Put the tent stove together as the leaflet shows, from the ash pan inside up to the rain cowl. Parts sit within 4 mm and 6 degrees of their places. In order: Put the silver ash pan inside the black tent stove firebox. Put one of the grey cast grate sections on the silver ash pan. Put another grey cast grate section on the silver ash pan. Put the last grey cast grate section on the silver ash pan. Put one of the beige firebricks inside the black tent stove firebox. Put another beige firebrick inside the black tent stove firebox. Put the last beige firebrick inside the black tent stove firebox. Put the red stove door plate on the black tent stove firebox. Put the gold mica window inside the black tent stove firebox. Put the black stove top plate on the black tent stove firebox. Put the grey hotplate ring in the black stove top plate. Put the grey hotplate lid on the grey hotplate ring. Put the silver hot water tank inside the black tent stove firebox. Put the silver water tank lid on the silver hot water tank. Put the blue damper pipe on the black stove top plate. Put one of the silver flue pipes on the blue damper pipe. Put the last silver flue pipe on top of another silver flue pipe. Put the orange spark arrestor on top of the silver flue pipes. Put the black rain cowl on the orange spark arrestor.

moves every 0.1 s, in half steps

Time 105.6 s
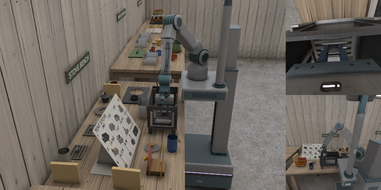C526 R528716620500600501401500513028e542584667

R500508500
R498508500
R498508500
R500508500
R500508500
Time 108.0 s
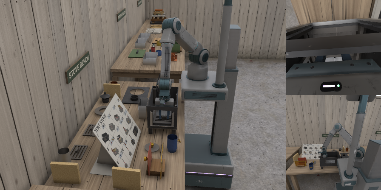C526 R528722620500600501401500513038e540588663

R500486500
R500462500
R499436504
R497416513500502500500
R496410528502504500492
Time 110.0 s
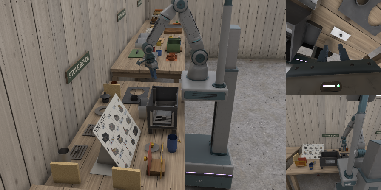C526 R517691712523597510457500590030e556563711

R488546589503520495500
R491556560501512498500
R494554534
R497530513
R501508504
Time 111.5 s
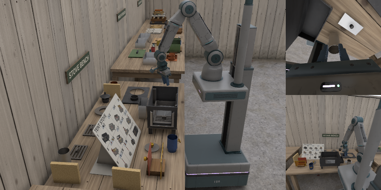C526 R543702705523596514447500585030e569569705

B434496561
R502500500 B434496560
B437496557
R500500500 B442497551
B449498545
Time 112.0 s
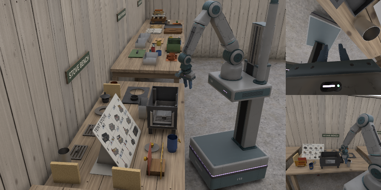C526 R580702690519596518430500571030e606569696

B457498538
B467499530
R498500502 B479499519
B491499507
B502499506
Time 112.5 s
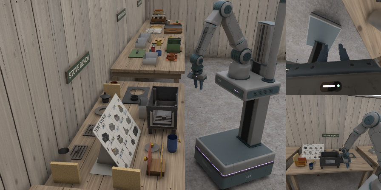C526 R594702687517596520425500566030e623569694

B510500512
B517500525
B524500536
B530501546
B536502555
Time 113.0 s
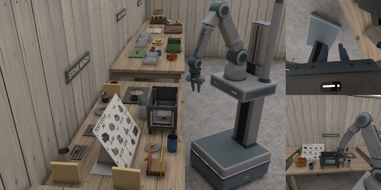C526 R587702673515596521418500557030e616569686

R501500498 B541502562
B546503566
B551503573
R501500498 B554504578
B556505581
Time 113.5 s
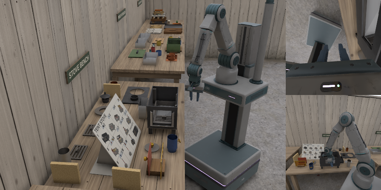C526 R578702637509596525406500534030e603569658

B558505583
B559505582
B559505581
B558505581
B556505577
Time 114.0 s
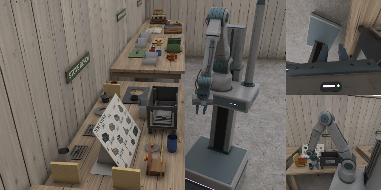C526 R580702594501596526400500504030e597569622

B553505572
B549504566
B545504559
B540503552
B534503545
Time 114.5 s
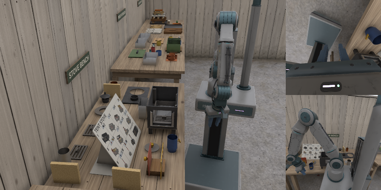C526 R590702562495596526402500480030e601569592

B527502536
R499500503 B521502527
B514502517
R496500501500502500500 B507501508
R498498501 B505501499
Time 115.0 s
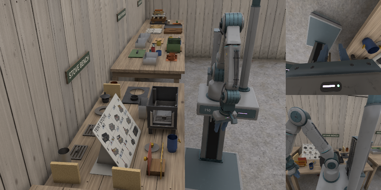C526 R594702552493596526403500474030e604569581

B510501489
B520501476
R499502498 B531500459
R497502499 B541499442
B550497430
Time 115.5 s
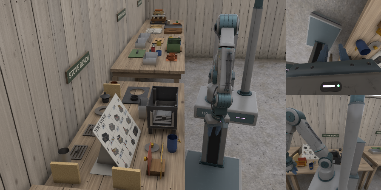C526 R581702541496596526401500484030e595569570

R497500499 B556496423
B561495418
R498500501 B564494416
B565494415
B565494417
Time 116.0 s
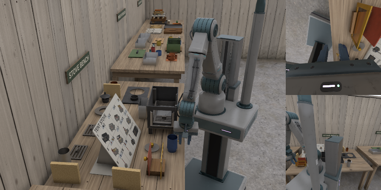C526 R541702524504596526401500513030e565569548

B563494421
B560494426
B554495434
B547495445
B539496457
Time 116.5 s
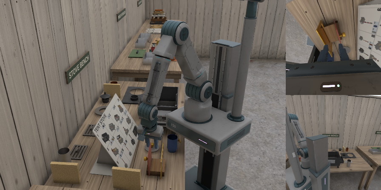C526 R504702519510596525407500538030e531569537

B529497469
B518498483
R504498500 B508498494
hold
hold
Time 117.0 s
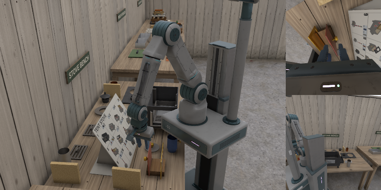C526 R497702518511596524409500542030e522569534

R500500500
hold
hold
hold
hold
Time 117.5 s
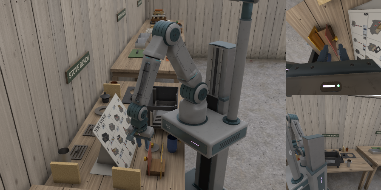C526 R496702519511596524409500542030e522569534

hold
hold
R497466505 B500500500
R491432511
R483418525
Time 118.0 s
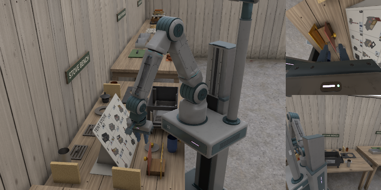C526 R495692520511596524409500542030e526565539

R472422535500498500500
R457428551500496500500
R444434569500496500500
R432446585501494498500
R421456595501492498500
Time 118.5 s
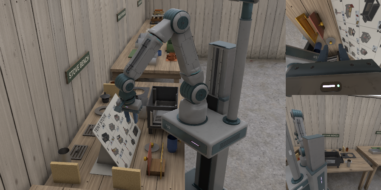C526 R481675538511597524408501538030e534560551

R417466602502492501500
R415474605502492501500
R415484605502490501500
R413492604500488500500
R413496604500488500500
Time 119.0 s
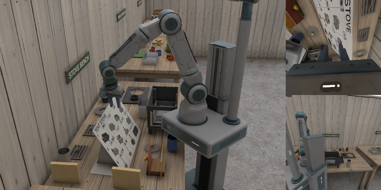C526 R459670566509597524404501530030e526562558

R413502604502490501500
R413510604502490501500
R414516602501488503500
R418526600501490503500
R425534593502492501500
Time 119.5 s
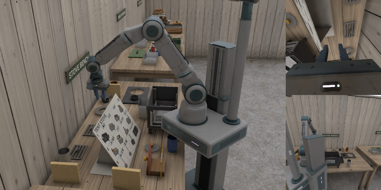C526 R437674594506597525402501521030e509570565

R428546585500492500500
R432558578499492502500
R438572572501494503500
R444582565501496503500
R453592554
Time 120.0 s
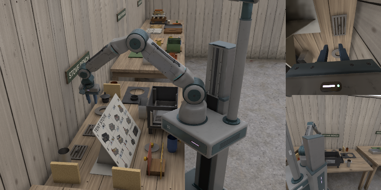C526 R420692614505597525401501515030e490587576

R462598543500496500500
R469608532
R474614524501498503500
R481616516
R489612510
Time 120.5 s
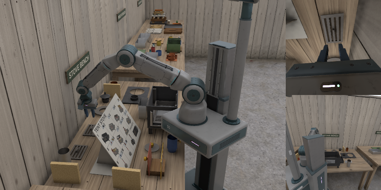C526 R414721622504597526401501514030e477608583

R495590504
R497562501
R498530499
hold
R500500500
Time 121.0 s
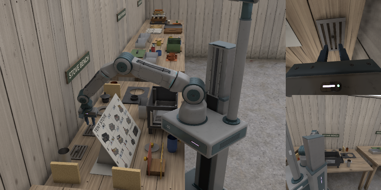C526 R413732623504597526401500514030e473618584

hold
R500502500
R501516498
R501530498
R501534498
R500530500
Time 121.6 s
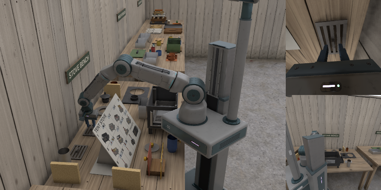C526 R413738622504597526401501514030e472622585

R500522500
R500516500500500500487
R500508500
hold
hold
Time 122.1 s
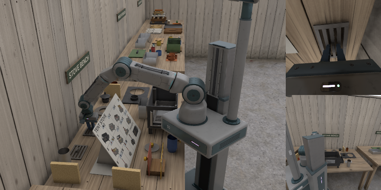C526 R413741622504597526401500514017e471625585

R500500500500500500483
hold
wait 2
R502496501
R503474502
R506448509500502500500
